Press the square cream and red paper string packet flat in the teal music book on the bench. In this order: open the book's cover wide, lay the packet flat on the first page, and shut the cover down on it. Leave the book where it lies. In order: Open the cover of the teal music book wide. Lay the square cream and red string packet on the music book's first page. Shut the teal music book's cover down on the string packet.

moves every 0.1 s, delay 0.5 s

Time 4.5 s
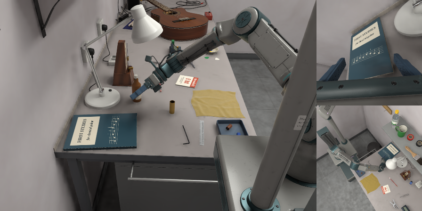C536 R474665485423552464498555583110e577578467

R498506493
R500501493
R501498496
R500498497
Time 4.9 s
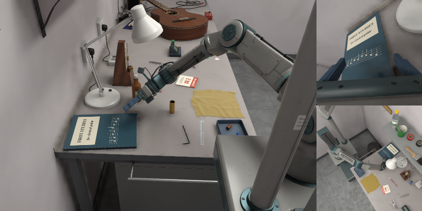C536 R466678481423551462497556583110e568588467

R500498497
hold
R500499497
R500499497
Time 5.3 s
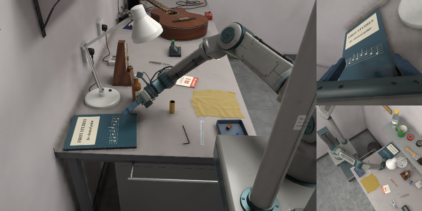C536 R465680478423551462497556583110e567590467

R500498496
R501498497
R501498497
R500496497
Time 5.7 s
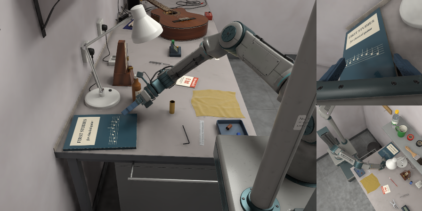C536 R465680478423551463497556583110e568590467

R500492497
R501486496500501500500
R502478496500502500500
R503472494500502500500
